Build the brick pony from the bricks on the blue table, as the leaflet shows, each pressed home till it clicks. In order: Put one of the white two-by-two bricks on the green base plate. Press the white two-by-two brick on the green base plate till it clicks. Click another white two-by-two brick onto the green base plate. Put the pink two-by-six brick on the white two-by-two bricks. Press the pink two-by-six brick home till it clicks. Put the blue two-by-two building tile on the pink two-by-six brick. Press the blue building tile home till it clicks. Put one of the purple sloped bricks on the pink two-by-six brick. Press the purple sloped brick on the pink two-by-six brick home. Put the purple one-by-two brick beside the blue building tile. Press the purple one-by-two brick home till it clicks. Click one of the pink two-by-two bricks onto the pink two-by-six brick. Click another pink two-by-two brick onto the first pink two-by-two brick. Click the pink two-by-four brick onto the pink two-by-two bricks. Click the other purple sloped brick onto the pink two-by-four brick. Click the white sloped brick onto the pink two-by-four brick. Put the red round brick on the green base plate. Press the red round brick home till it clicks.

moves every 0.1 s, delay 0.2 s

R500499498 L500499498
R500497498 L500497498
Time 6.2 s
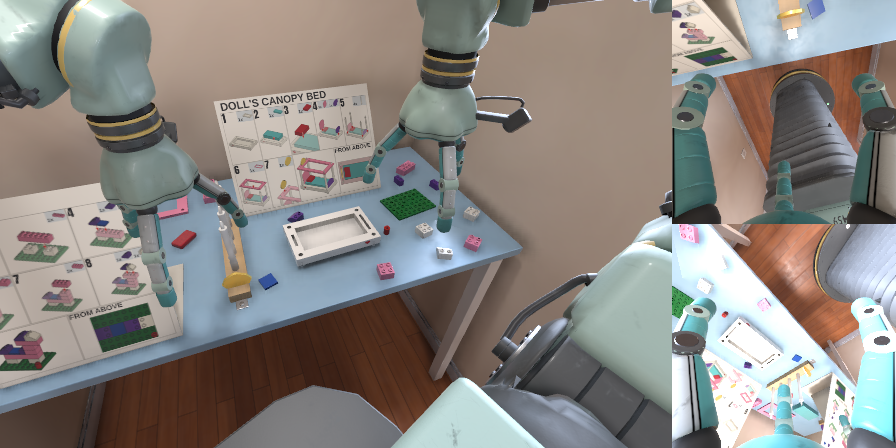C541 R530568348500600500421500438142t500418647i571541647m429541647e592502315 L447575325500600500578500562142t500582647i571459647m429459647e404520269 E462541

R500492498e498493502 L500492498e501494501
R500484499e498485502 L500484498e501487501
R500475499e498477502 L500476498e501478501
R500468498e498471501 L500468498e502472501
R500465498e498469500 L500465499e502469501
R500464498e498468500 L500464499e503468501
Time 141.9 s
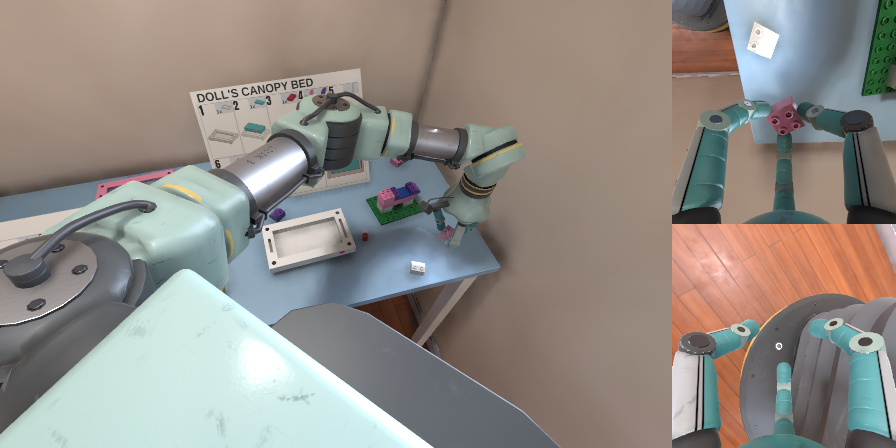C554 R530760175460584462432501573060t500462647i533519647m467519647e553642188 L561647353500600500434500575033t500524646i522488646m479488646e493576346 E534554

L450491552500515500500
L450496553500515500500
L451498552500515500500
L454501549500514501500
L460505542500512501500
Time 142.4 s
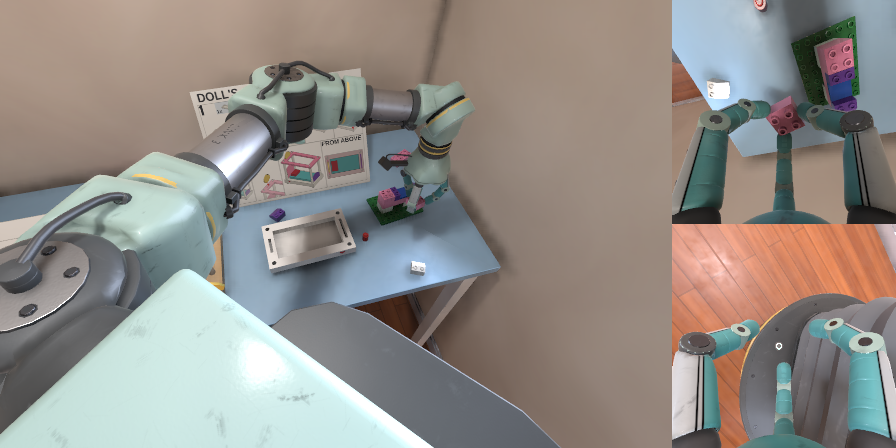C554 R530760175460584462432501573060t500462647i533519647m467519647e554642187 L543642372500600500451500587033t500524646i522488646m479488646e478569353 E534554

L471511530500508500500
L483515517501505500500
L492514507
Lm507502497
hold
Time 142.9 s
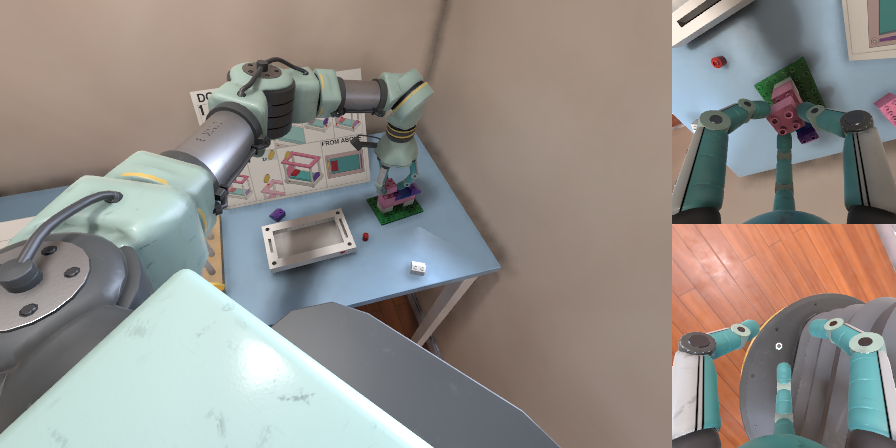C554 R530760175460584462432501573060t500462647i533519647m467519647e554642187 L530646386500600500463500593033t500524646i522488646m479488646e470569355 E534554

hold
L500499498500500500500
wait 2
L501500498499500501500
L502502498498500502500
L502504498
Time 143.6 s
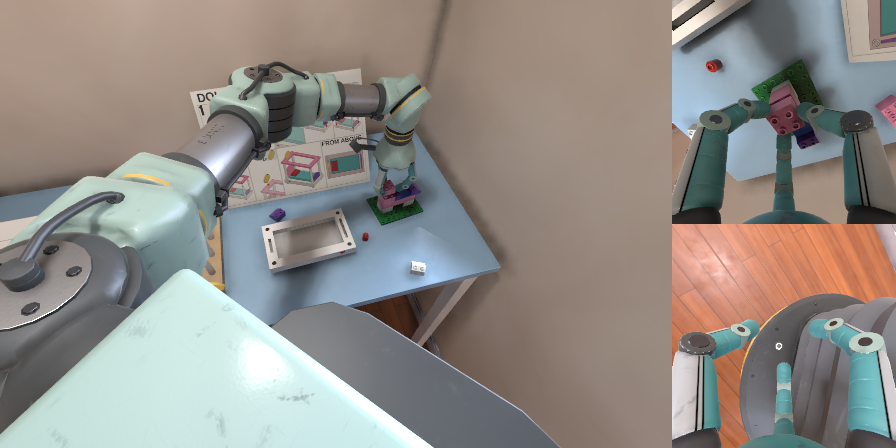C554 R530760175460584462432501573060t500462647i533519647m467519647e554642187 L530647386500600500463500593033t500524646i522488646m479488646e470570355 E534554

L501504499
L500504499
L500503499
L500503499
L500502499t500497499i492503497m507502498
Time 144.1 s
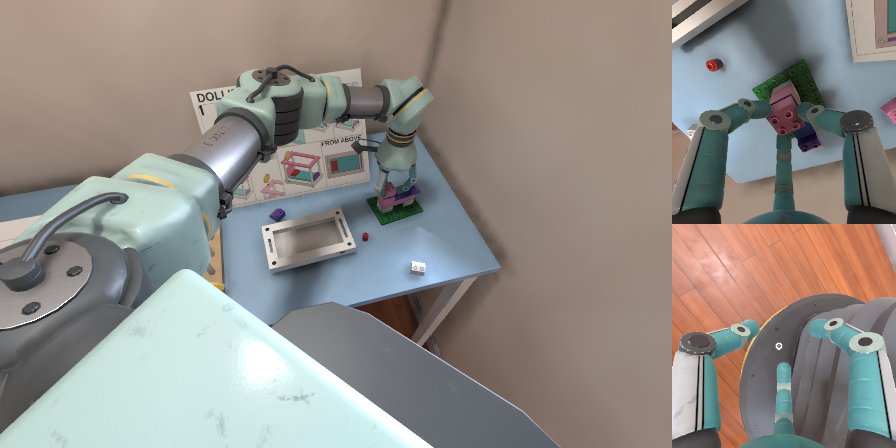C554 R530760175460584462432501573060t500462647i533519647m467519647e554642187 L531649386498600498463501593033t500524646i522488646m479488646e472571354 E534554

hold
hold
L499501499t500495499i489504496m509504497
L499502499499500500500t500487495i480510490m519509491
L499503499t500478490i470516482m529515483
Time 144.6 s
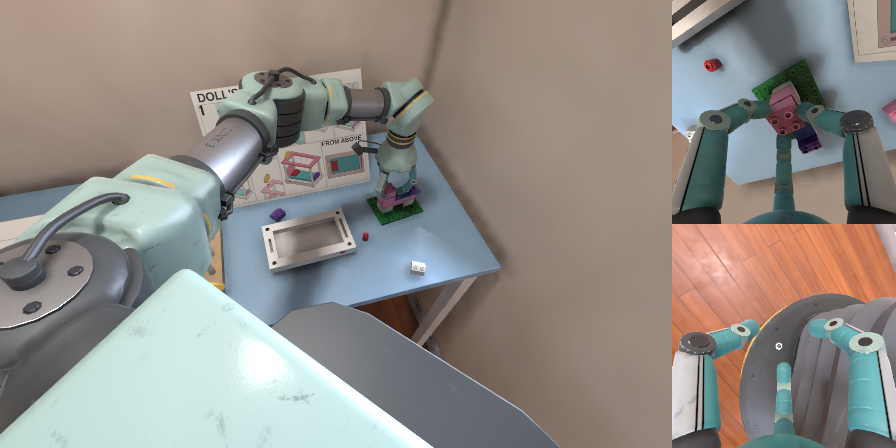C554 R530760175460584462432501573060t500462647i533519647m467519647e554642188 L531650386498600499463501593033t500524646i522488646m479488646e473572354 E534554

L500505499t500478489i469516480m530516481
L500506499
L500507498
L499507498
L499508498
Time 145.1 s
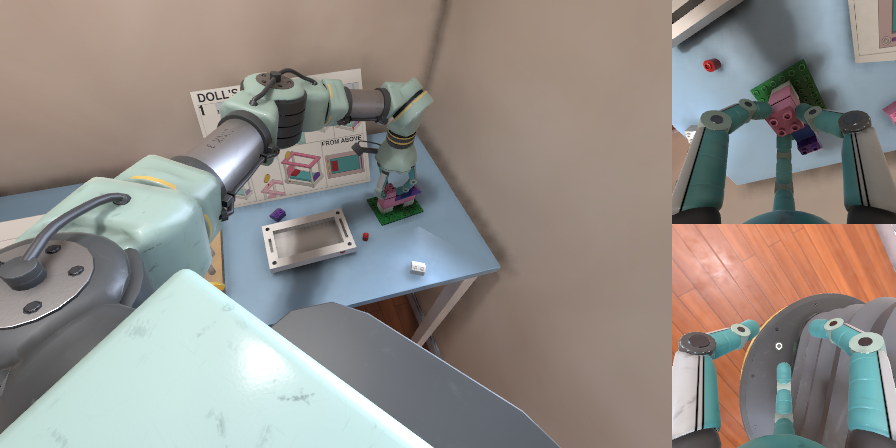C554 R530760175460584462432501573060t500462647i533519647m467519647e554642188 L531651386498600498463501593029t500522645i521489645m480489645e474572354 E534554

L499509498
L499509498
hold
hold
hold
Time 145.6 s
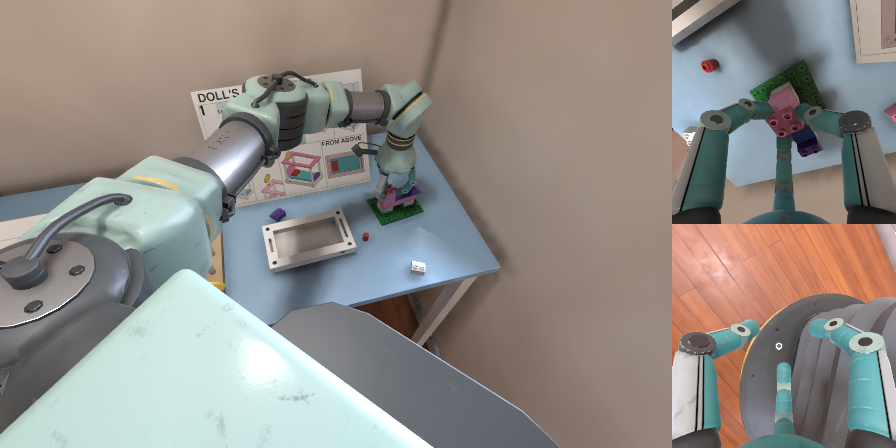C554 R530760176460584462432501573060t500462647i533519647m467519647e554642188 L531651387498600498463501593029t500522645i521489645m480489645e474573354 E534554

L499503498t500479489i470516482m528516482
L499498498t500484492i477512488m522513488
L499497498t500494498i492504497m508505497
Lt500501500i500499500m500499500
Lt500502500i501499500m499499500
Lt500502500i502499500m498498500
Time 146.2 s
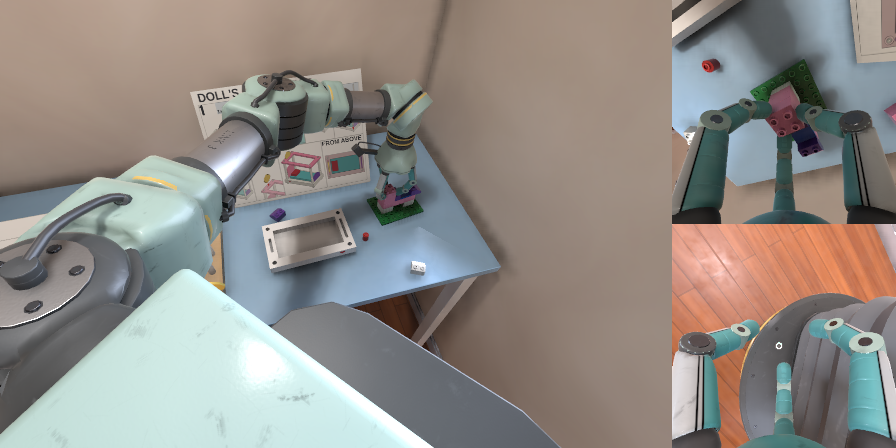C554 R530760175460584462432501573060t500462647i533519647m467519647e554642188 L531651386498600498463501593030t500522645i522489645m480489645e474573354 E534554

Lm499499500
hold
hold
hold
Li499500500
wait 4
L500498499
hold
hold
L500486498t500509500i507496500m493496500
L500473498500499500500t500513501i509494501m490494501
L499454499500496500500t500512501i509494501
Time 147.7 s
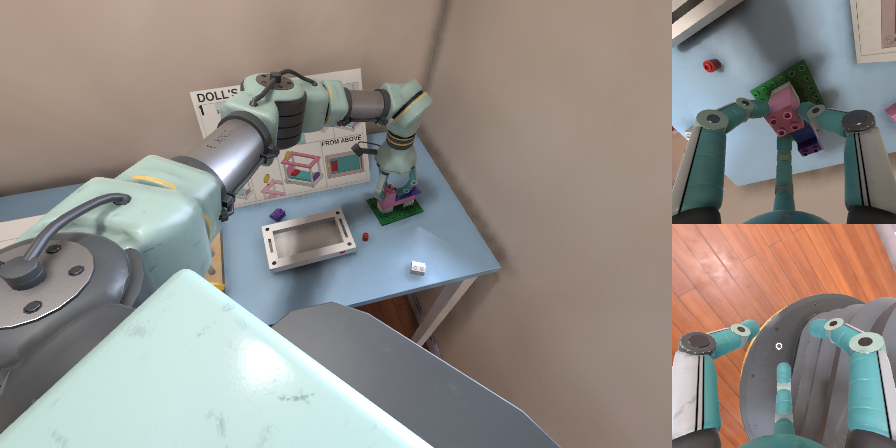C554 R530760175460584462432501573060t500462647i533519647m467519647e554642187 L531651386498600498463501593036t500525645i524487646m477487645e473572353 E534554

L497441500500492500500m494496501
L492432502501490500500i503498500
L484430505501489500500
L472434509501488500500t500501500
L460442514500488500500i500499500
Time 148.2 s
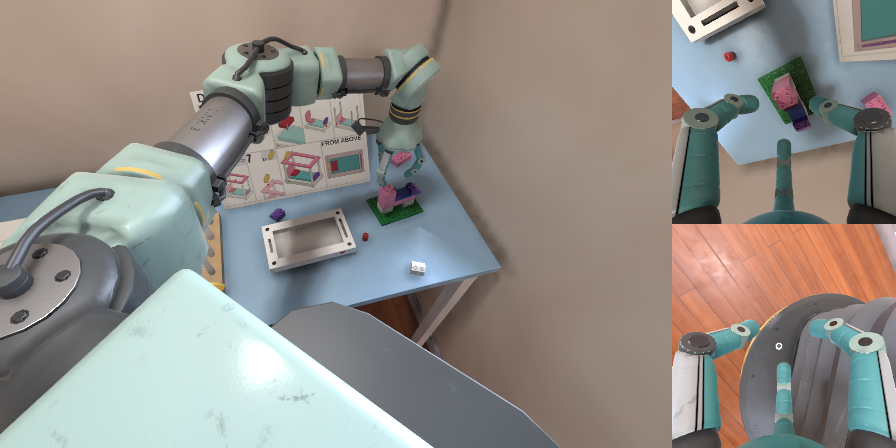C554 R530760175460584462432501573060t500462647i533519647m467519647e554642187 L530632386498600498456501590061t500539646i534481647m467481647e470563356 E534554

L448455519500488500500
L439468522500488500500
L434481525500488500500
L431489526500488500500
L430494526501488500500
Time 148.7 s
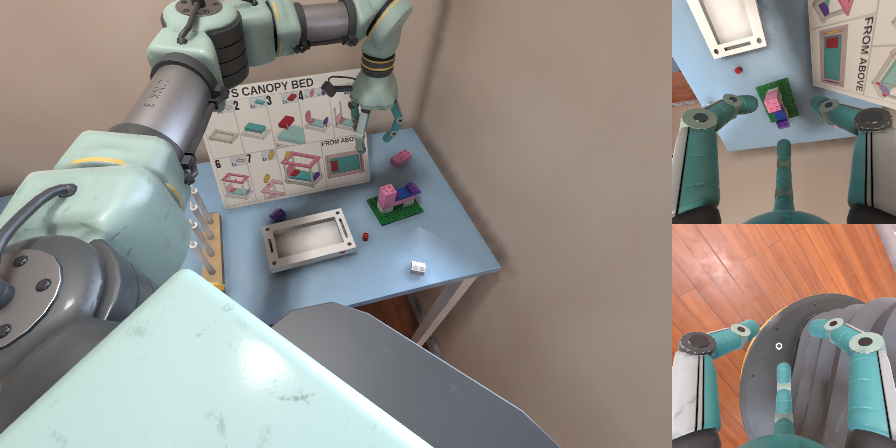C554 R530760175460584462432501573060t500462647i533519647m467519647e554642187 L513613393499600499442500582062t500539646i534480647m466481647e455550358 E534554

L430496526501488500500
L432498525501488500500
L436498524501489500500
L444499521501490500500
L454498517501492500500
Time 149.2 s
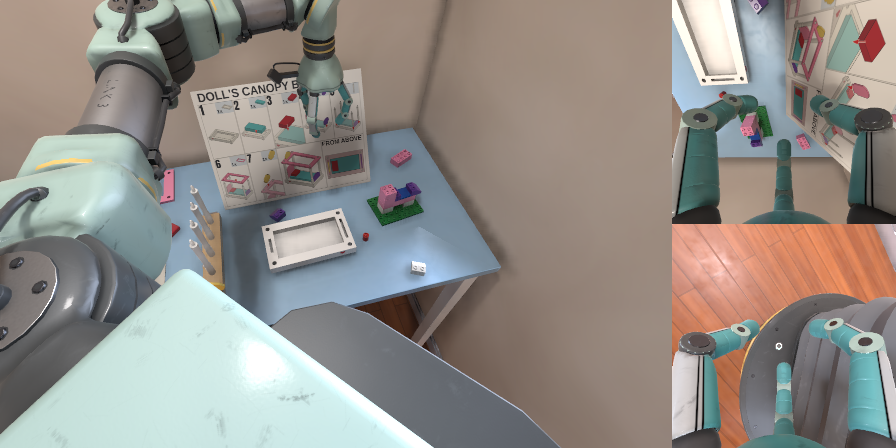C554 R530760175460584462432501573060t500462647i533519647m467519647e554642187 L487612404499600499430500572062t500539646i534480647m466481647e438549356 E534554

L469498511
L483498505500497500500
hold
hold
hold
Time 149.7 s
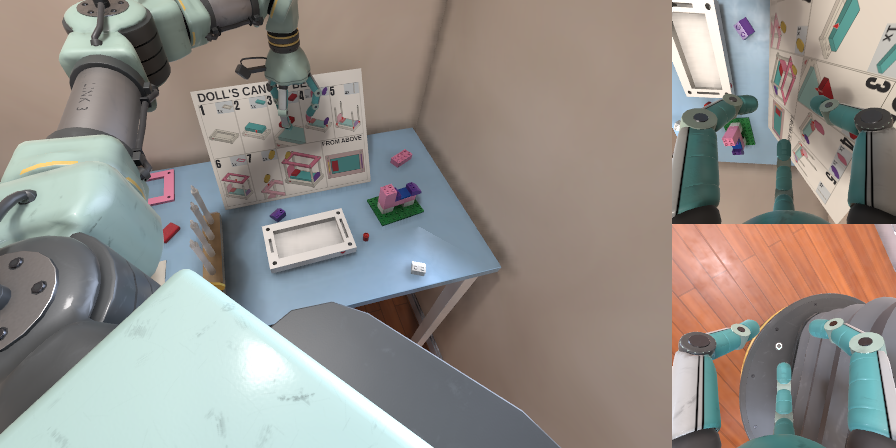C554 R531760175460584462432501573060t500462647i533519647m467519647e554642187 L473612409500600500424500565062t500539646i534480647m466481647e430549354 E534554

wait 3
L501498498
hold
hold
B503499498
B511496492
B523491484
B535486476
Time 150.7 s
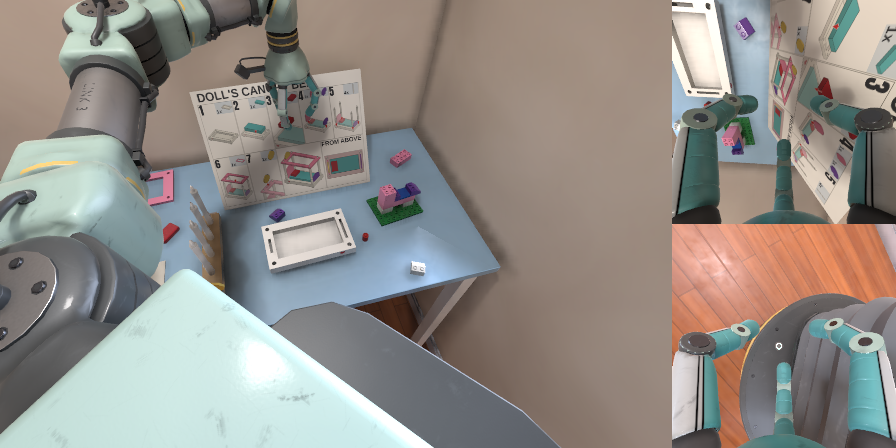C554 R531760175461584462432501573060t500462647i533519647m467519647e555642188 L473612410500600500424500565062t500539646i534480647m466481647e430549354 E534554

B545482469
B552480464
B554479463
B553479463
B549480466
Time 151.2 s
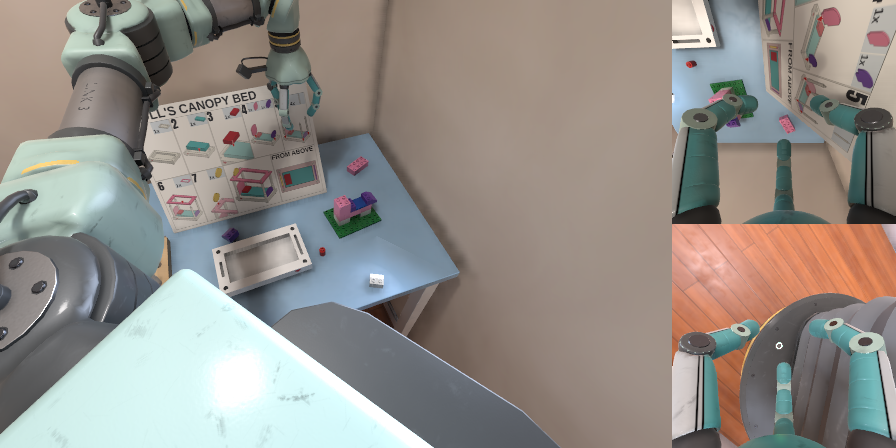C554 R531760175460584462432501573060t500462647i533519647m467519647e552642186 L473612410500600499424500565062t500539646i534480647m466481647e426549351 E534554

B542484471
B532488478
B520492486
hold
hold
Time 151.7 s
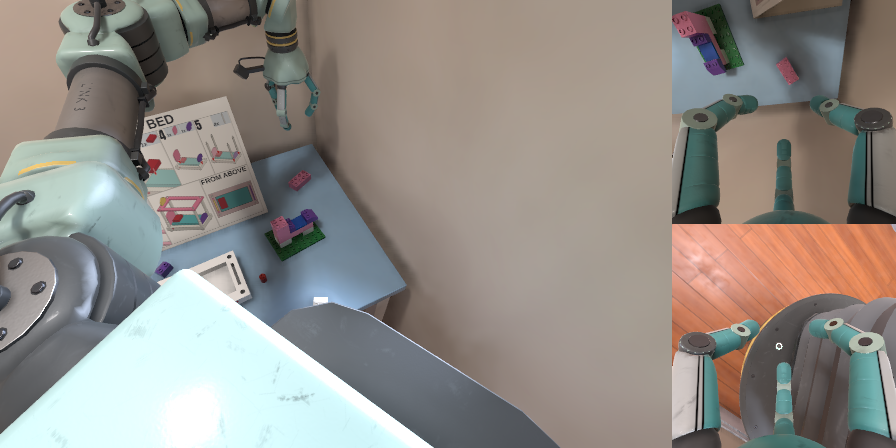C554 R529760174460583462432501573060t500462647i533519647m467519647e552641186 L471612409499600499424500565062t500539646i534480647m466481647e425549351 E534554

hold
hold
hold
hold
hold
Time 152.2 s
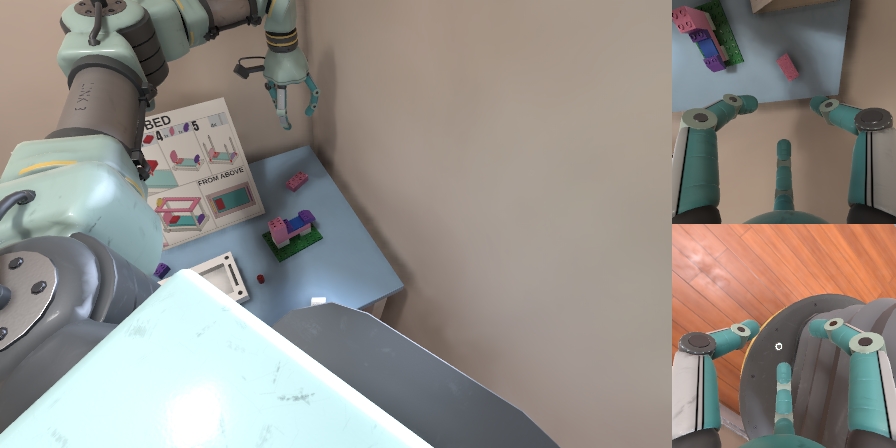C554 R531760175461584462432501573060t500462647i533519647m467519647e555642188 L473611410500600500424500565062t500539646i534480647m466481647e430549354 E534554

hold
hold
L499498497
hold
hold
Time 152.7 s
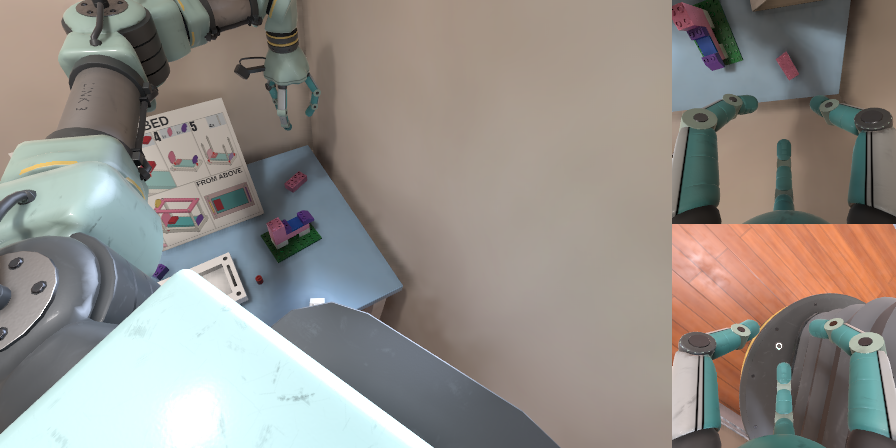C554 R530760175460584462432501573060t500462647i533519647m467519647e554642187 L472612409500600499424500565062t500539646i534480647m466481647e429549354 E534554

hold
L499512499
L498528498501499500500
L496548499501498500500
L496561499501497500500
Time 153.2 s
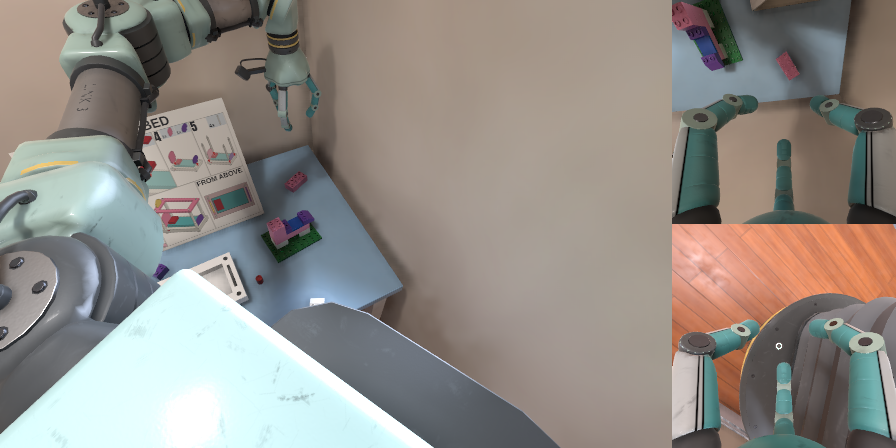C554 R530760175460584462432501573060t500462647i533519647m467519647e554642187 L472613409500600499424500565062t500539646i534480647m466481647e429549354 E534554

L496569499500497500500
L497572499
L498568498500498500500
L499562498501498499500
L499550498
